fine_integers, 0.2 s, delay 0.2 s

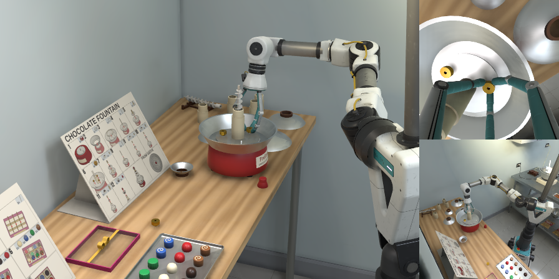R 257 -700 126, 13 13 -98, -96 27 -9, 19, tips 0 -15 197, 13 5 198, -15 11 199. Base. Camera 829 1404 1078, -18 -89 -42, -98 20 0
25724,-69951,12565,-17908,23464,378,1876,0,-1475,19742,1305,484,19768,-1495,1119,19868,0,0,0

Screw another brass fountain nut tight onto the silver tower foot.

25674,-69882,12645,-5231,29042,-972,376,0,-993,19656,465,411,19578,-708,308,19549,-11,-9,-2
